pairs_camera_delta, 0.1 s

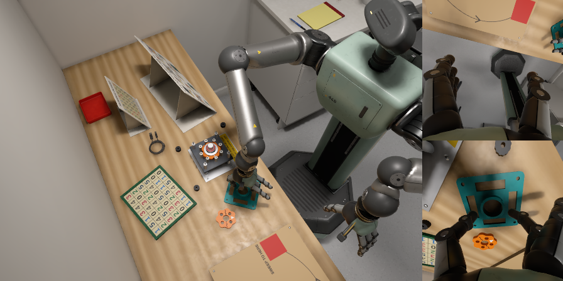R 128 186 1252, 4 51 86, 96 23 -19, 56, tips 0 -38 145, 23 102 129, 0 36 146, -23 102 129. L 403 260 930, 3 51 86, -60 -67 42, 126, tips 0 76 145, 23 -74 147, 0 -74 147, -23 -74 147. Base. Camera 1222, -4 -51 -86

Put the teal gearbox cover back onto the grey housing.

R: position x=+1 y=+4 z=+4 rotation rx=+0.0 ry=-0.7 rz=-0.2 grip=+1 thumb thumb_x=+0 thumb_y=+0 thumb_z=+0 index index_x=+0 index_y=+0 index_z=+0 middle middle_x=+0 middle_y=+0 middle_z=+0 ring ring_x=+0 ring_y=+0 ring_z=+0 | base forward=+0 left=+0 turn_left=+0.0
